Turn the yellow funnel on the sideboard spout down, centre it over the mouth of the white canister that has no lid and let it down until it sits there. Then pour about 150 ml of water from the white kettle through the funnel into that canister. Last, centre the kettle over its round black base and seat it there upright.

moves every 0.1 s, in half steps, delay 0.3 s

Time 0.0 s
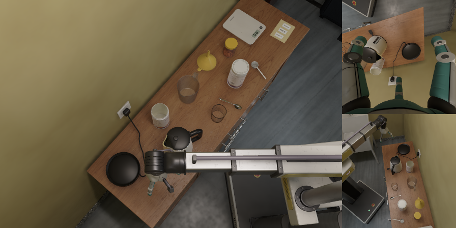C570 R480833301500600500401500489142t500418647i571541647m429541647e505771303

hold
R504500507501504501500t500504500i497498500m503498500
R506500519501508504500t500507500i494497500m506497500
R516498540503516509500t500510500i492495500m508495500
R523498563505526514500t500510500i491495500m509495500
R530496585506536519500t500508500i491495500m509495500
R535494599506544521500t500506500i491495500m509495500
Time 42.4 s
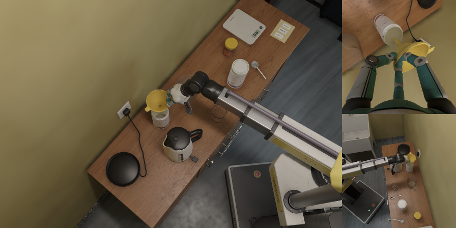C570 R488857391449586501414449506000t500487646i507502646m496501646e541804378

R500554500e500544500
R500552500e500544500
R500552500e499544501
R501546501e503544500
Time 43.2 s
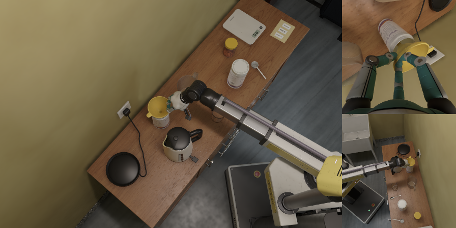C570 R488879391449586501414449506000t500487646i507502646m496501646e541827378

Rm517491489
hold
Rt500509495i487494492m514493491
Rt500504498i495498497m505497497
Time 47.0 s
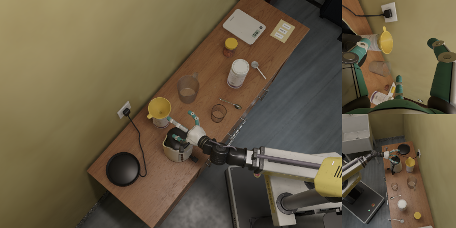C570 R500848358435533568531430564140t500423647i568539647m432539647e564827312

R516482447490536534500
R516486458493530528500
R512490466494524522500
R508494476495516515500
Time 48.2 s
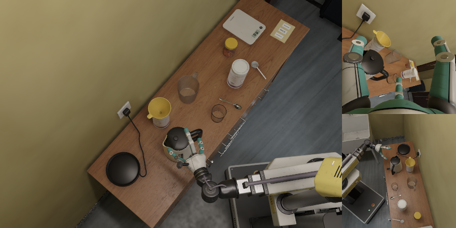C570 R507841339461522589581463545142t500418647i571541647m429541647e556827289

Rt500479485i520512486m481511486
Rt500478483i520512484m481511484
Rt500486488m486508488
Rt500494494
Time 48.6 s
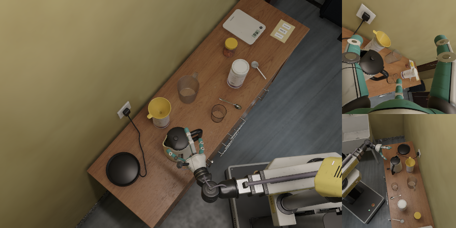C570 R507841339461522589581463545142t500404639i582547641m418547640e556827289

hold
hold
R500502500
R500508500e500508500
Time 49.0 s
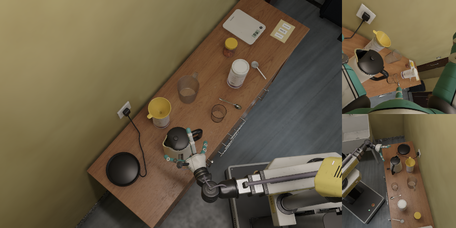C570 R507841339461522589581463545142t500391627i595555629m404555628e556827289

R500520500e500522500
R500536500e500536500
R500548500e500544500
R500558500e500546503
R501558501e500546503
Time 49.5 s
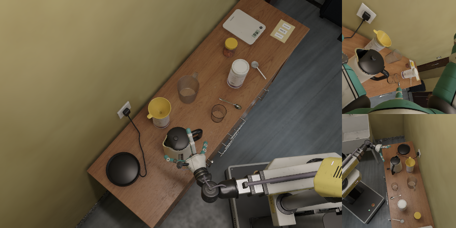C570 R507844339461522589581463545142t500391627i595555629m404555628e556831289

R501552501e501544501
R500550500e500544500
R500550500e500544500
R500552500e500544500
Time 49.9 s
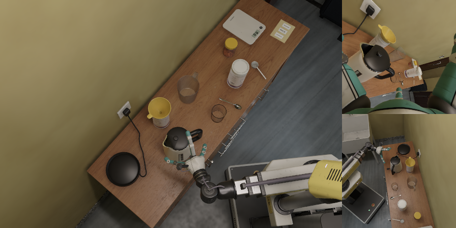C570 R507855339461524589581463545142t500391627i595555629m404555628e556841289

R500550500e500544500
R500550500e500544500
R501544499e501544499
R501532499e501540499
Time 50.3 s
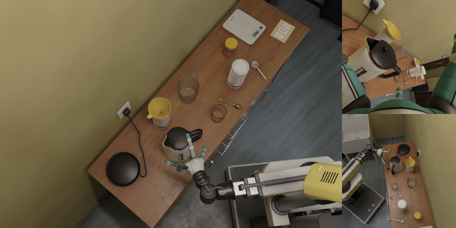C570 R507865339461524589581463545142t500391627i595555629m404555628e555851289

R500516500e500522500
hold
hold
hold
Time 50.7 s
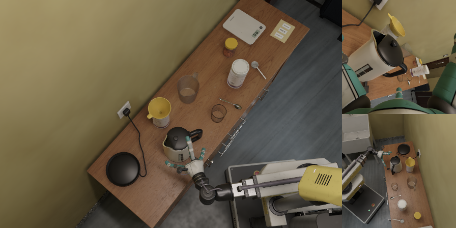C570 R507872339461523589581463545142t500391627i595555629m404555628e556858289

hold
R496506507496500498500t500503502i497498502m503498502
R491514517494498497500t500506505i494496504m507496505
R485520528490498495500t500509508i491495506m509495506
R482522536490498495500t500510509i491495507m510494507
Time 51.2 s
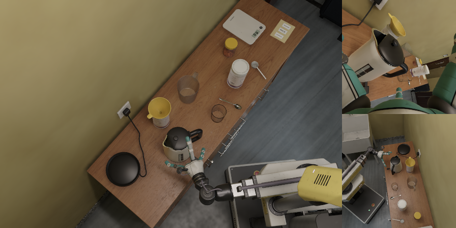C570 R507873339461523589581463545142t500391627i595555629m404555628e555859289

R479522542490498495500t500505504i495497503m504498502
R477518543492498497500t500505503i497498502m503498502
R480512540493498498500t500502501i497498502m502499502
R483508535t500507504i490495506m509495506
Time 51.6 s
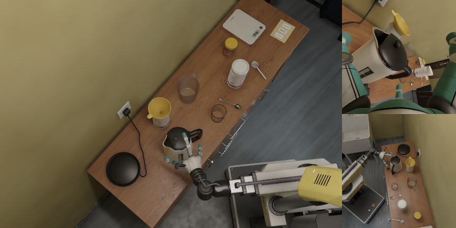C570 R503877345461529587580463548142t500402636i585549636m415549636e552859296

R489504524499500499500t500501501i499500501m501499501
R492502515t500503502i496498503m505497503
Rt500498499i504502498m498501499
hold
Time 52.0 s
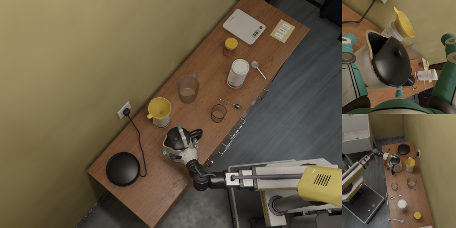C570 R500880353460534585579465551142t500406638i581547639m418547638e549859302

Rt500500501i501500500m499501499
Rt500504503i496498503m503499502
Rt500506504
Rt500506503i496497503
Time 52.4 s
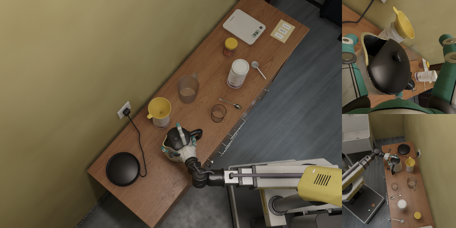C570 R499880355461534585578464551142t500406639i581547639m419546639e548859303

Rt500504502i496498503m502498502
Rt500503502i496498503m502498502
Ri496498502m502498502
Rt500502502i495497503m503498503
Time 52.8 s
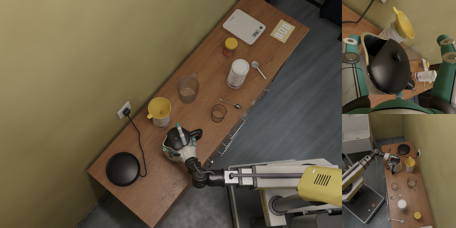C570 R499880355461534585578464551142t500411643i577545642m422546641e548859303

Rt500503502m503498503
Rt500504502m504498503
Rt500504501i496498500m506497502
Rt500504500i496497500m504498501
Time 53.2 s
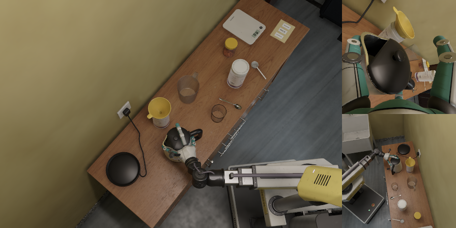C570 R499880355461534585578464551142t500415645i572542646m424543644e548859303

Rt500503500i496498500m502499501
Rt500502500i496497500m499500500
Rt500504500i496498500
Rt500504500i496498500
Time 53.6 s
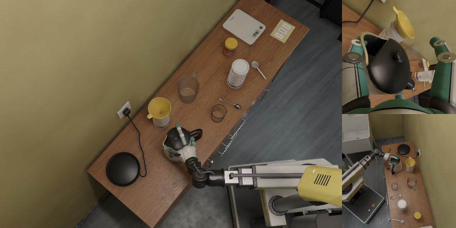C570 R499880355461534585578464550142t500420647i567539647m428542645e548859303

Rt500504500i496498500
Rt500503500i496498500
Rt500498500i496498500
Ri496498500
Ri496498500
Ri496498500
Ri496497500
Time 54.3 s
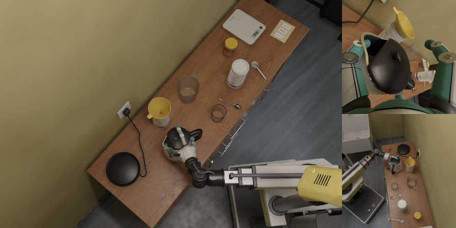C570 R499880355461534585578464551136t500423647i557533647m427543645e548859303

Ri496497500
Ri496497500
Ri496498500
Ri496498500
Ri496498500
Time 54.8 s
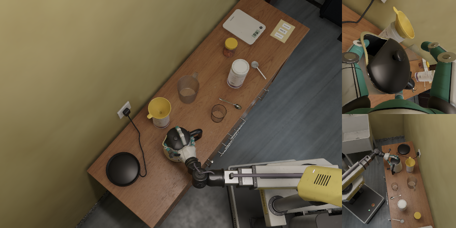C570 R499880355461534585578464551132t500423647i552530647m427542645e548859303

Ri496498500
Ri496498500
Ri496497500
Ri496497500
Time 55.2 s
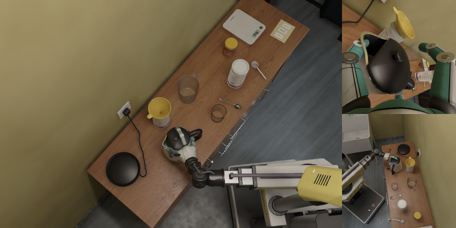C570 R499880355461534585578464551129t500423647i548528647m427542645e548859303

Ri496497500
Ri496498500
Ri496498500
Ri496498500
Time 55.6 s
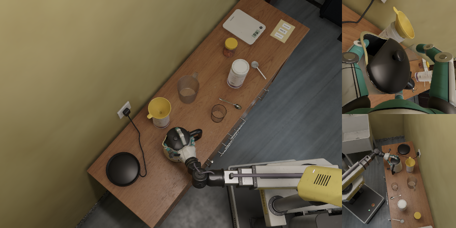C570 R499880355461534585578464551125t500422647i543525647m427542645e548859303

Ri496498500
Ri496498500
Ri496498500
Ri496497500
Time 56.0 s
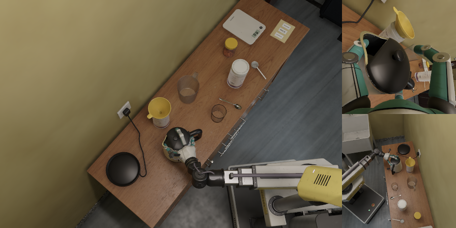C570 R499880355461534585578464551122t500422646i539522647m427542645e548859303

Ri495497500
Ri495497500
Ri495498500
Ri495497500
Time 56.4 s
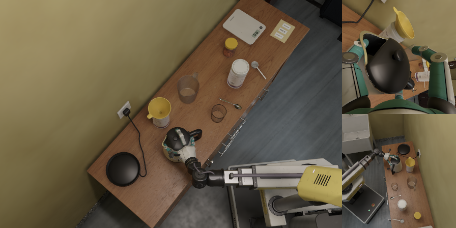C570 R499880355461534585578464551118t500422646i533519647m427542645e548859303

Ri495497500
Ri495497500
Ri495497500
Ri495497500
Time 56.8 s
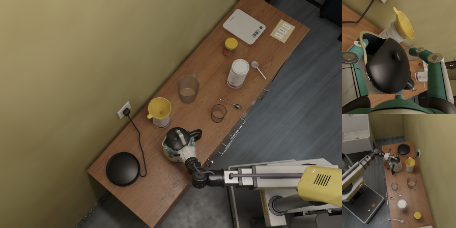C570 R499880355461534585578464550114t500421646i527516647m427542645e548859303

Ri495497500
Ri495497500
Ri495497500
Ri495497500
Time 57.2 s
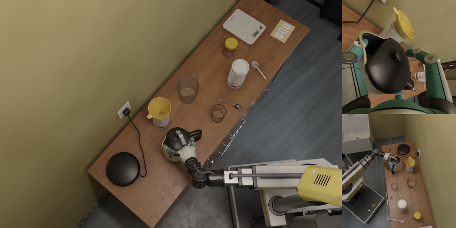C570 R499880355461534585578464550110t500421646i521512647m427542645e548859303

Ri495497500
Ri495497500
Ri495497500
Ri495497500
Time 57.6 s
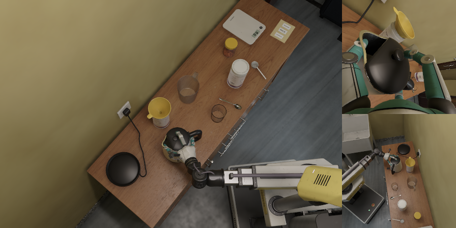C570 R499880355461534585578464550105t500421646i516509647m427542645e548859303

Ri495497500
Ri495497500
Rt500515502i493496496m508495504
Rt500531502i480488485m526485507
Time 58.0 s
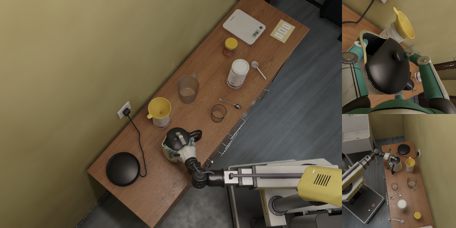C570 R499880355461534585578464550101t500420646i510506647m427542645e548859303

Rt500542500i469481472m542476506
Rt500542499i467478467m548471504
R503492503e501490501
R503476503e501474501
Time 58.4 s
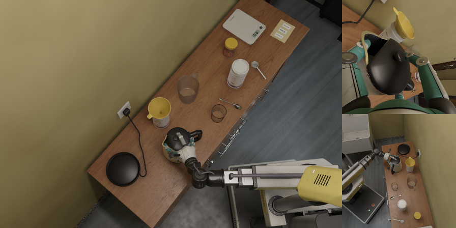C570 R499880354461534585579464550094t500427646i508507647m430542647e548859303

R501456501i469478469m546471504e501462501
R503444497t500539499i471480472m549474505e500454497
R503436497e502454496
R501440499e500454497
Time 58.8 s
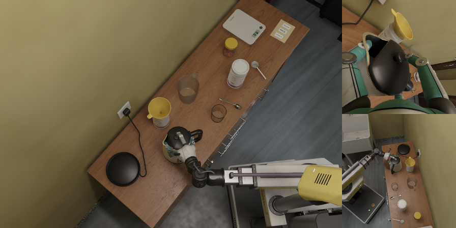C570 R499877355461534585579465550092t500429646i505505645m427541646e548857303

R501452499i472480473m550475505e499454499
R501468499e499460501
Re497480503
R501498499497500497500
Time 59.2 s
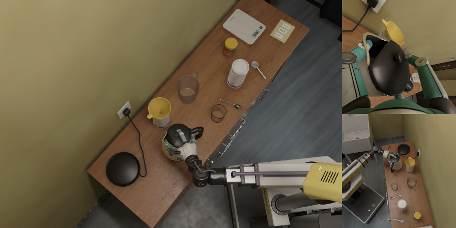C570 R499864355460532586579464550092t500429646i505506645m427541645e548844303

R501502499
Ri472481473m550476505
hold
hold
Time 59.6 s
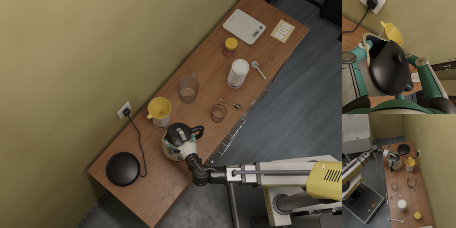C570 R498862355460534585579464551092t500430646i505506645m427542645e548841303

hold
hold
hold
Rt499537499m551477505
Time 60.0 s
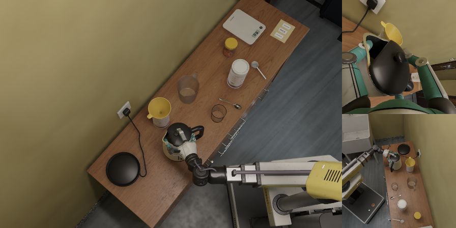C570 R499862355460534585579464551092t500430646i505506645m427542645e548841303

hold
R503500500500500497500
R503500503502502493500
R503498509505502490500t499536499i472481474m551477505
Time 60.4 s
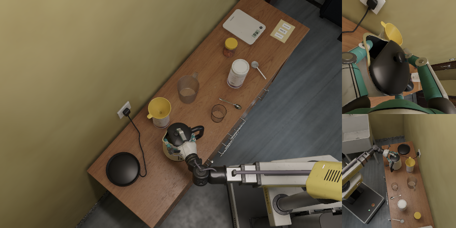C570 R499862355460534585579464551092t500430646i505506645m428543645e548841303

R501496513506504486500
R502494517508506482500
R504494521511506479500e476508509
R503492524512506475500e476510512
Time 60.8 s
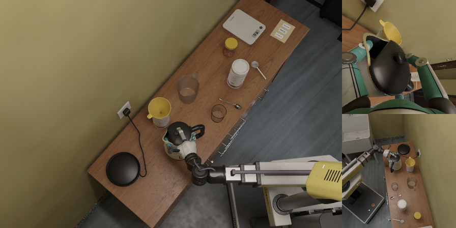C570 R499862356463533587577460549092t500430646i505506645m428543645e547841304

R503492527514508471500e471510513
R502488528514508471500t499536499i472482474m551479505e467506514
R502486528514508471500e468506516
R502486528512508469500e468504516
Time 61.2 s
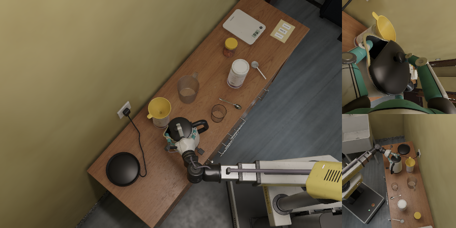C570 R499860361472531591572445541092t500430646i505506645m428543645e542841306

R500484527511508468500e468504516
R499484528511508468500e467506517
R498484530511508468500t499536499i473482475m552480505e465506519
R496486531510508466500t499536500m552481505e464506523
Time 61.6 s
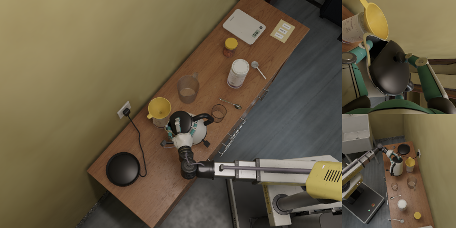C570 R499858369484526595561427530092t500430646i505506645m427543645e534841310

R493484534510508466500t499536500e462506524
R492484535508508465500t499536500i473483476e459506527
R487484536505508465500t499535500e457504530
R485484536505508465500t499535500m552482505e455504531
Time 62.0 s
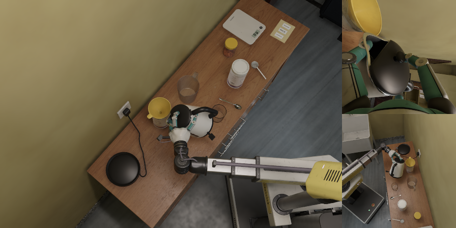C570 R499855376495522598546414521092t500430646i505506645m428543645e527842315

R482488539504506463500t499535500e455506534
R480492540501506463500t499535499e452506537
R480494540498506463500t498535500e452504537
R479498536496506463500t498535500m553483505e452504537
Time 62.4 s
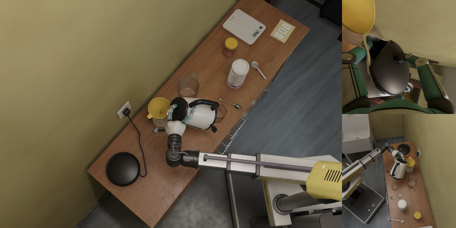C570 R495853384505518598529406516092t500430646i505506645m427542645e518841321

R481502532494506464500t498535500i474483477e456506532
R484502526494504470500t498535500e462506527
R488500519495502474500t498535500m553484505e472502520
R491498511497502476500t498534500e480502513
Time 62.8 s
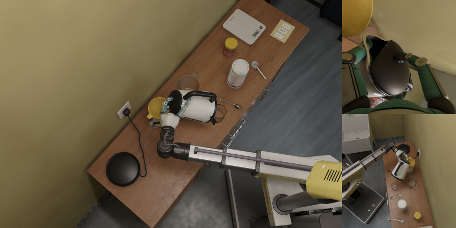C570 R491853391512519597513402518092t500430645i505506645m428542646e510841327

R494498505t498534500
R499496501499500484500t498534500
Rt498534500m553485504
Rt498534500
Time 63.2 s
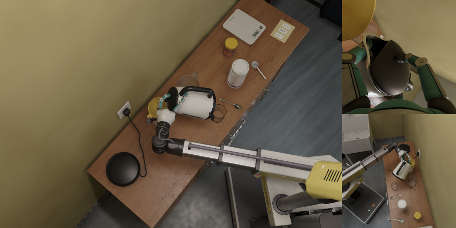C570 R489855396516521596502402521092t500430645i505506645m428542646e504842333

Rt498534500
Rt498534500i474483478
R501494499499500487500t498534500
R503494497t498534500i474484478m552486504
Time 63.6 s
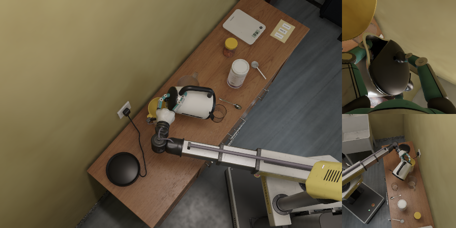C570 R489855396516521596501402521092t500429645i505506645m428542646e504842333

Rt498534500
R503494497500500489500t498534500
Rt498534500
Rt498534500
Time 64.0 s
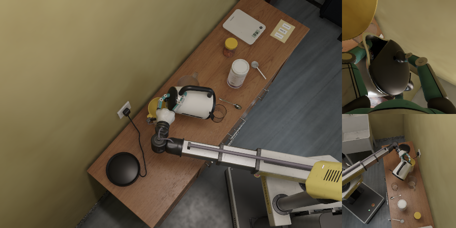C570 R489855396516521596500402521092t500429645i506506646m429542646e504842333

Rt498533500
Rt498533500
Rt498533500m552487504
Rt498533500
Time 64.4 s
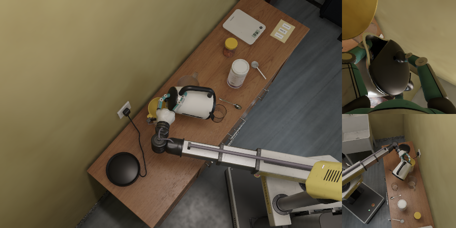C570 R489855395516521596500402521092t500429645i506506646m429542646e504842332

Rt498533501i474484479
Rt498533501
Rt498533501i474485479
Rt498533501
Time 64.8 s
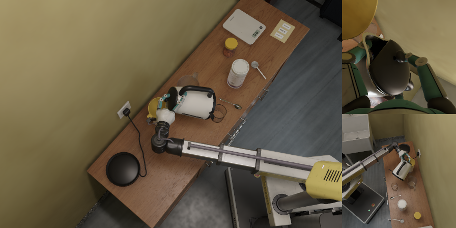C570 R489855395516521596500402521092t500429645i506506646m429542646e504842332

Rt498533501
Rt498533501m551487504
Rt498533501
Rt498533501
